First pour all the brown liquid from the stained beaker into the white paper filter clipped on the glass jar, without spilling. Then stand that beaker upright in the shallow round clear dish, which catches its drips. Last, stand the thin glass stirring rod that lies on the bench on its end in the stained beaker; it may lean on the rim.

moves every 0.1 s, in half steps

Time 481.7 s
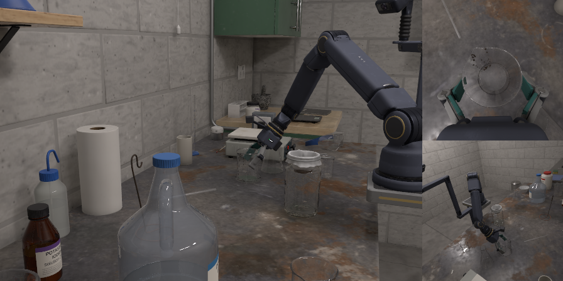C513 R533595592439579494490500599096e587496548

hold
hold
hold
hold
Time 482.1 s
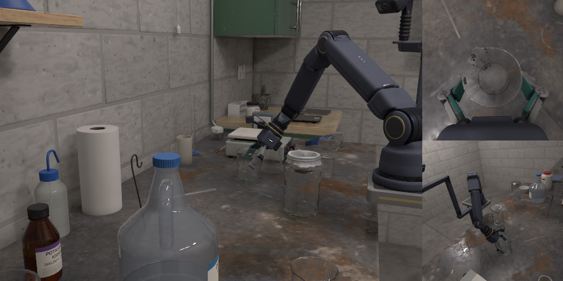C513 R533595592439579494490500599096e587496548

hold
hold
hold
hold
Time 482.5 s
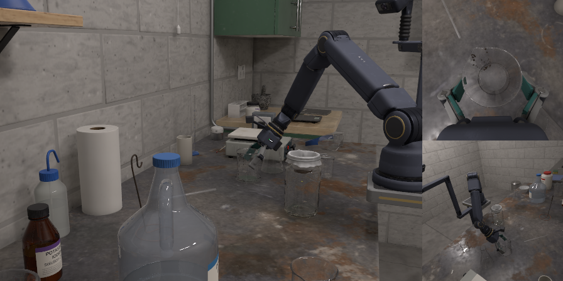C513 R533595592439579494490500599096e587496548

hold
hold
hold
hold
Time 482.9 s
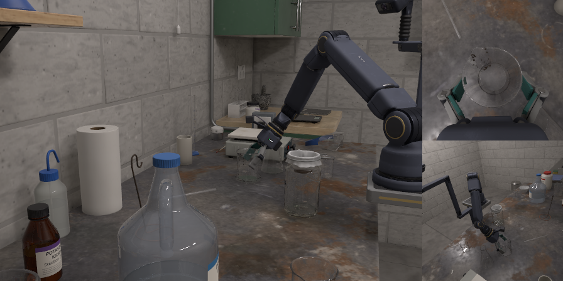C513 R533595592439579494490500599096e587496548

hold
hold
hold
hold
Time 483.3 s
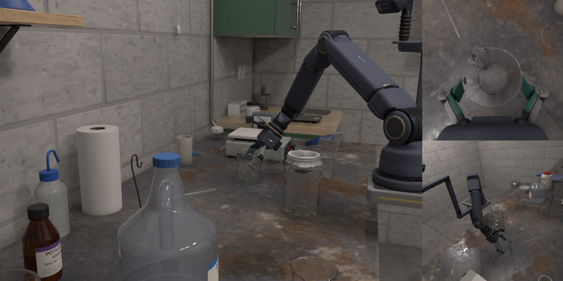C513 R533595592439579494490500599096e587496548

hold
hold
hold
hold
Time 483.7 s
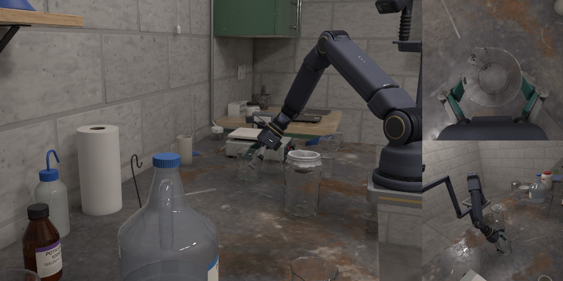C513 R533595592439579494490500599096e587496548

hold
hold
hold
hold
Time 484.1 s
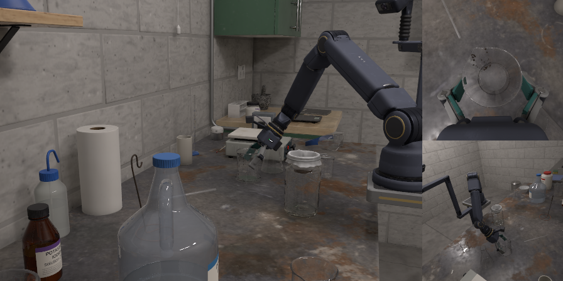C513 R533595592439579494490500599096e587496548

R504490500
R509480500
R513464501
R514450499500498500500
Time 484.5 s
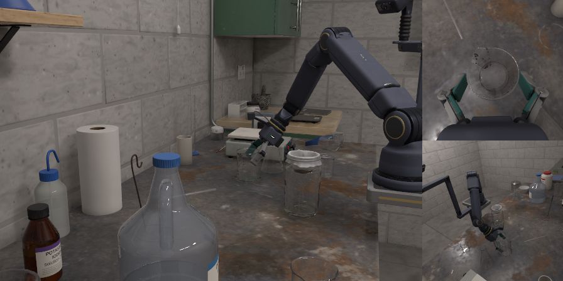C513 R535591592438579494490500600096e588493546

R507442492500492500500
R490442481500488500460
R467458465500482500460
R447478452500476500460
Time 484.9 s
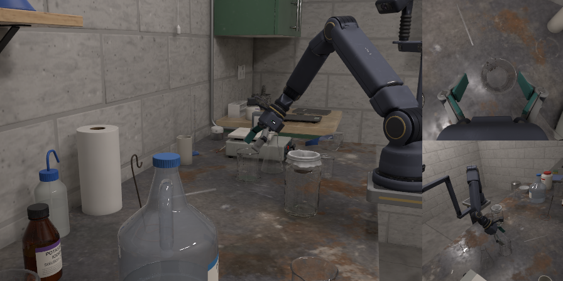C513 R533579588439579488481500598096e588487540

R429500442500476500500
R420518437500478500500
R420536437500478500500
R427544441500478500500
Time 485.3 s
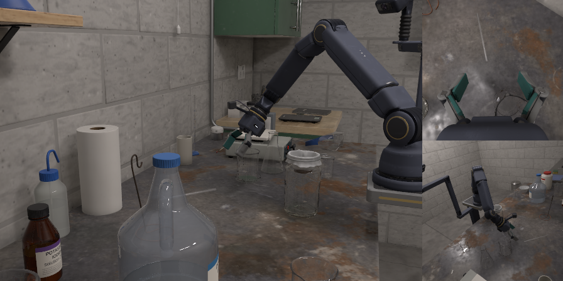C513 R516582574443579478464500593096e580490538

R437546449500480500500
R449544460500484500460
R466534474500488500460
R482522488500492500460
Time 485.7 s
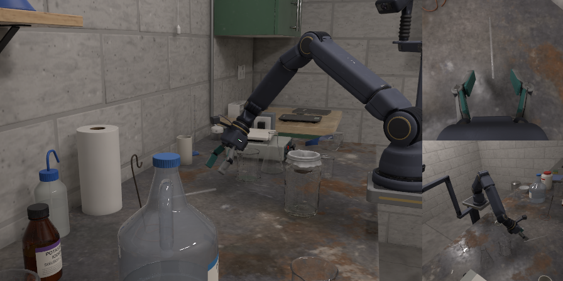C513 R505591565447579471452501588071e572498539

R493512496500496500462
R498504499
hold
R500500500
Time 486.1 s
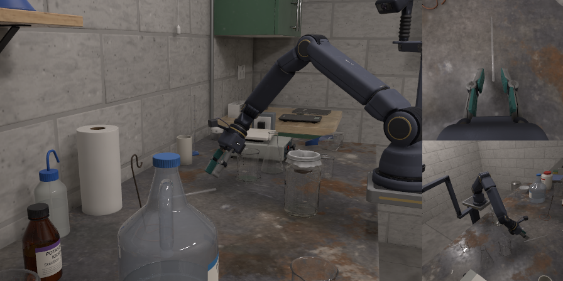C513 R504593564447579469450500587030e571499539

hold
hold
hold
hold
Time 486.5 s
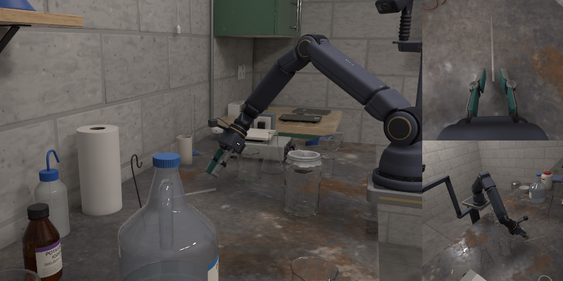C513 R504593564447579469450500587029e571499539

hold
hold
hold
hold
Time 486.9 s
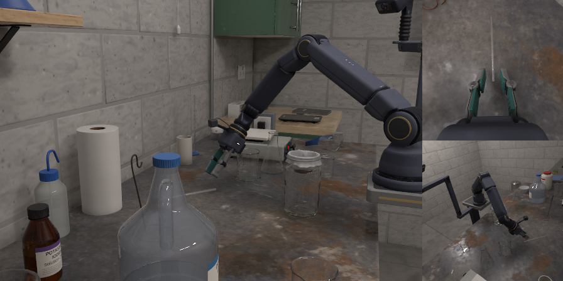C513 R504593564447579469450500587029e571499539

hold
hold
hold
hold
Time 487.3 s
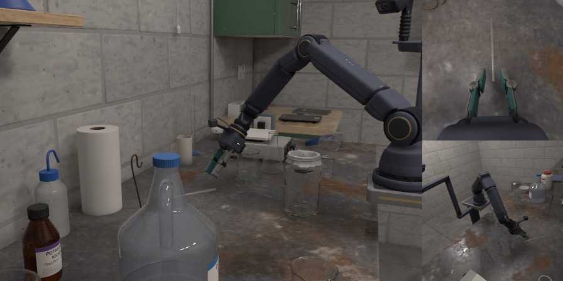C513 R504593564447579469450500587029e571499539

hold
hold
hold
hold
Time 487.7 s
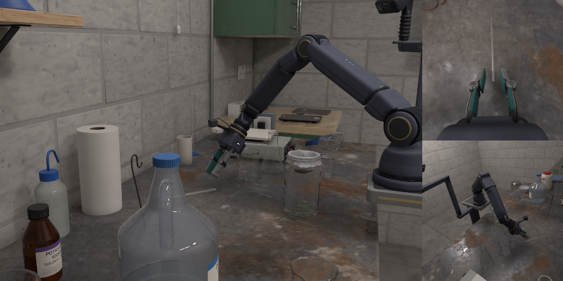C513 R504593564447579469450500587029e571499539

hold
hold
hold
hold
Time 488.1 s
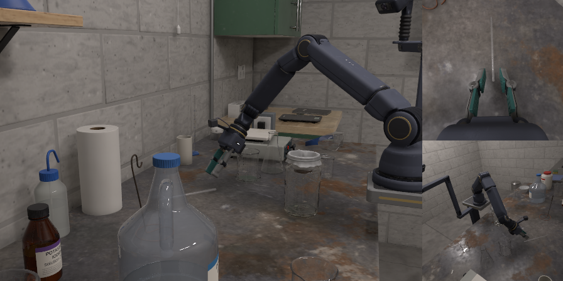C513 R504593564447579469450500587029e571499539

hold
hold
hold
hold
